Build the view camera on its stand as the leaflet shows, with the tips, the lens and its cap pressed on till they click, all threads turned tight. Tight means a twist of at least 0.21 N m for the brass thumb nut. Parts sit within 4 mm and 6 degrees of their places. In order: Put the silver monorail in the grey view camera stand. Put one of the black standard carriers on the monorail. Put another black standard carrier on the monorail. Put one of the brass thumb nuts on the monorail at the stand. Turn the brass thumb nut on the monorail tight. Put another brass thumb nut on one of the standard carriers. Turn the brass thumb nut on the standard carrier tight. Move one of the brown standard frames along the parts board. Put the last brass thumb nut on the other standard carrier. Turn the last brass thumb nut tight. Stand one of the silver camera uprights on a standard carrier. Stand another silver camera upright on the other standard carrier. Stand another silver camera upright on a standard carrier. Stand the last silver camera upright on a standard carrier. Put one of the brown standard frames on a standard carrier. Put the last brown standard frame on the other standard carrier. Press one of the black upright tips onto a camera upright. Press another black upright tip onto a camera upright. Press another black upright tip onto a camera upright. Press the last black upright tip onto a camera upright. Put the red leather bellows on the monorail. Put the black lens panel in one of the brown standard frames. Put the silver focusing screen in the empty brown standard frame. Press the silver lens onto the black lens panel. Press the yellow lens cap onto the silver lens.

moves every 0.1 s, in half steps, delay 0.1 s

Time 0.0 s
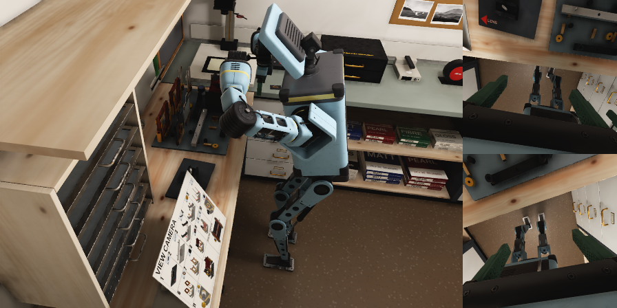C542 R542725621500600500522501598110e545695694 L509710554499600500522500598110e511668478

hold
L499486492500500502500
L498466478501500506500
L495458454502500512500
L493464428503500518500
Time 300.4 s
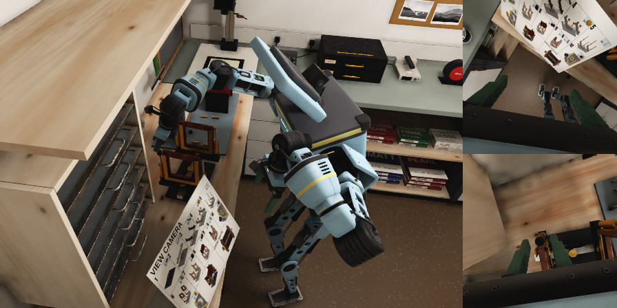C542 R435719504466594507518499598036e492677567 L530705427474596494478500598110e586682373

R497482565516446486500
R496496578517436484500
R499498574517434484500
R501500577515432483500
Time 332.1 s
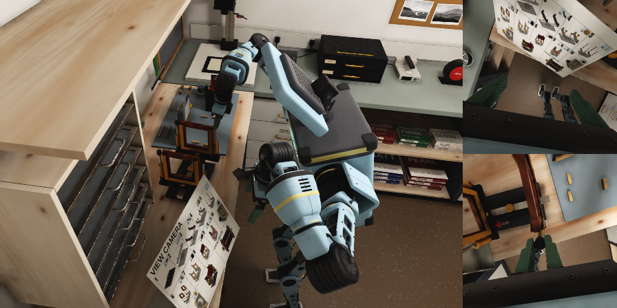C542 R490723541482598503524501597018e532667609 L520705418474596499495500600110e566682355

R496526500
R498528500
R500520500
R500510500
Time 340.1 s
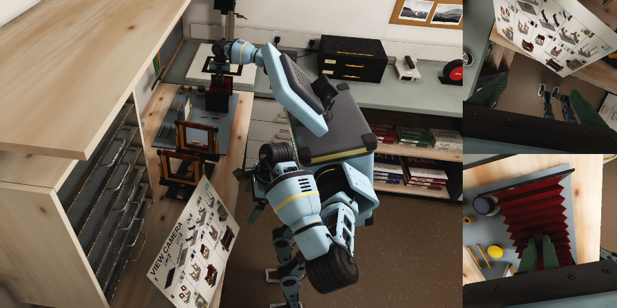C542 R490754675499600500599501487012e556699635 L520705418474596499495500600110e566682355

R501434488500484500500e502474500
R502424474498468500500
R505424460498448500500
R506426448498436500500
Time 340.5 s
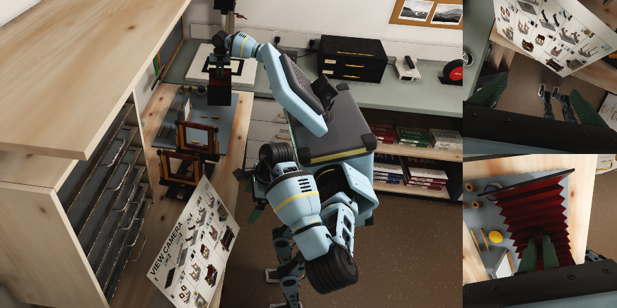C542 R491738670499600499599501512012e558694635 L520705418474596499495500600110e566682355

R507434438498432500500
R507438430498432502500
R508440422498432502500
R509442414498434500500
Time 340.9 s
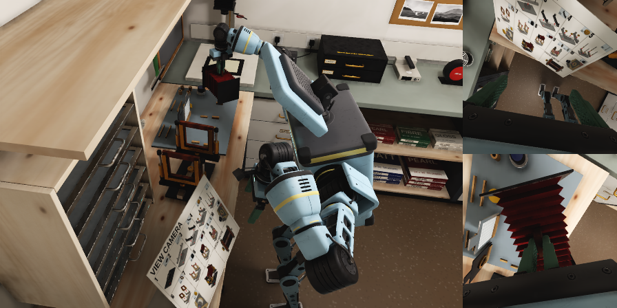C542 R492725657499600498584502554012e562694636 L520705418474596499495500600110e566682355

R509442406498438500500
R509446404498442502500e508484497
R509450404498446502500e504476496
R510450402498448502500e500470494
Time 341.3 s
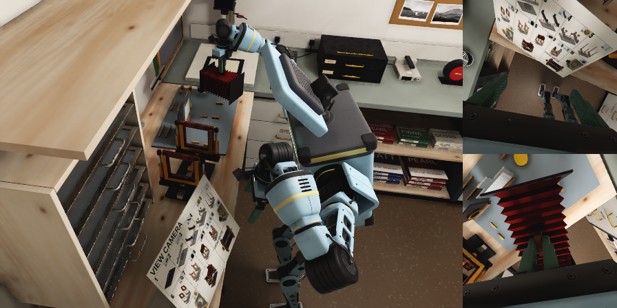C542 R494712635499600497546503589012e564690636 L520705418474596499495500600110e566682355

R510454400500450500500e497466492
R510454400500452500500e495464490
R510458398498456500500e487460485
R510460398498458500500e481462482
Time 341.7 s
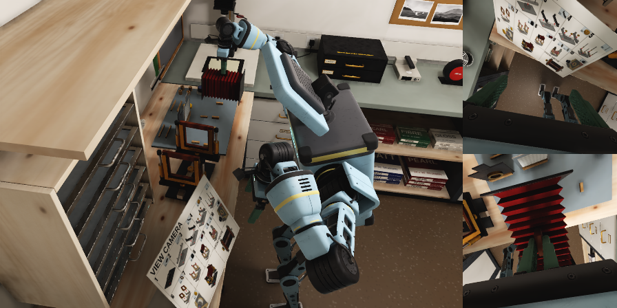C542 R497702613499600497511503599012e563683634 L520705418474596499495500600110e566682355

R510458398498458502500e475468482
R510458396498460502500e471468480
R510462396498462500500e470460474
R510464396498462500500
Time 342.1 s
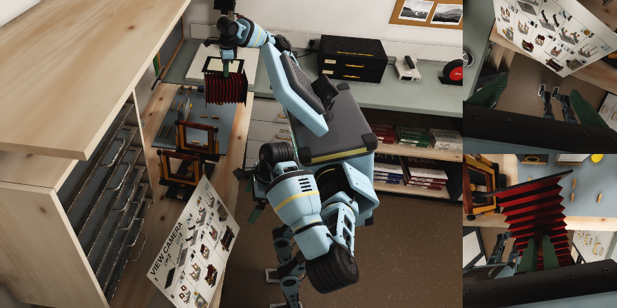C542 R499694594498600496484503599012e559677631 L520705418474596498495500600110e566682355

R510464396498464502500
R510464396498464502500
R510466396500466500500e469450455
R510466398500466500500e470448449
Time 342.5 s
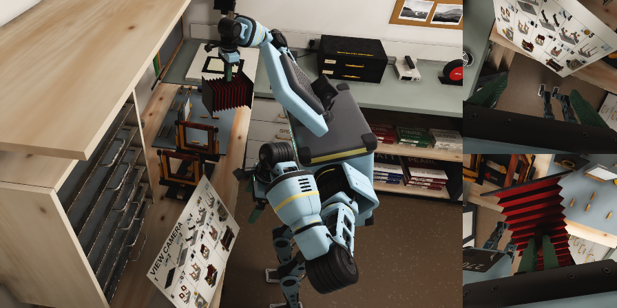C542 R501685569499600495454503589012e550665621 L520705418474596498495500600110e566682355

R510464398498468502500e470452448
R509470406498472502500e472460450
R510476421500476502500e476466452
R506484446500482500500e483478467
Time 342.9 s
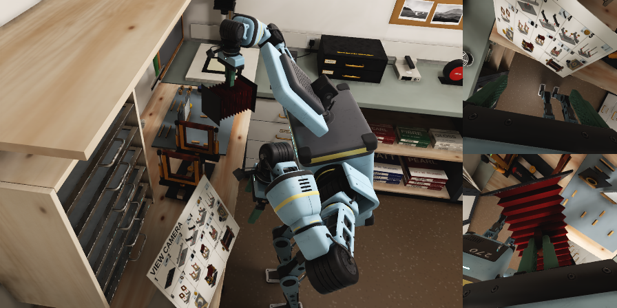C542 R503679551499600495437503578012e545657612 L520705418474596499495500600110e566682355

R502490478
R500496496
hold
hold
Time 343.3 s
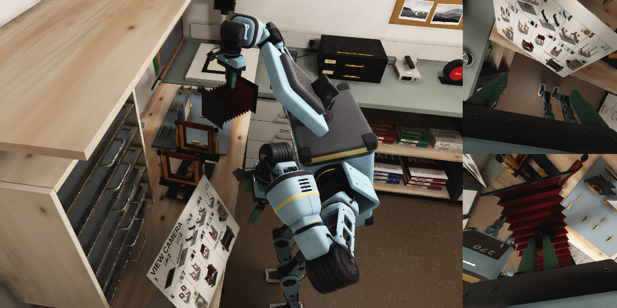C542 R504677546499600495433503574012e542654607 L520705418474596499495500600110e566682355

B504499500
B513497501
B521496501
B520496501
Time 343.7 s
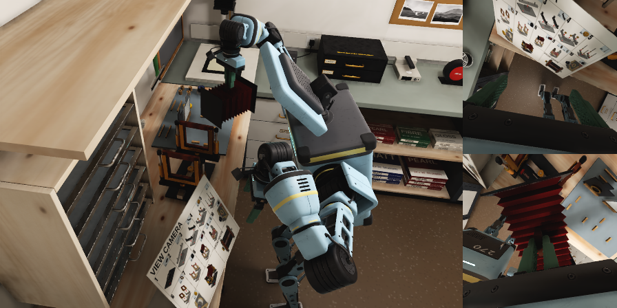C542 R502677546498600495433503574012e540654608 L518705418473596499495500600110e564682355

hold
hold
hold
hold
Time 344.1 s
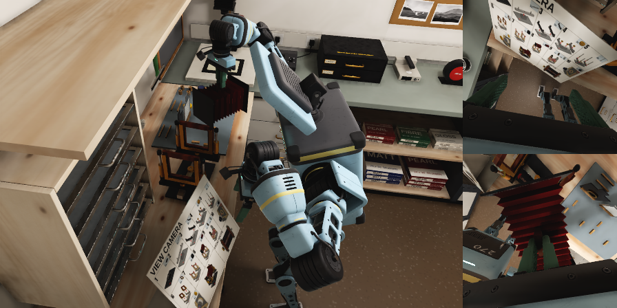C542 R497677546499600495433503574012e535654608 L514705419473596498495500600110e559682356

hold
hold
hold
hold
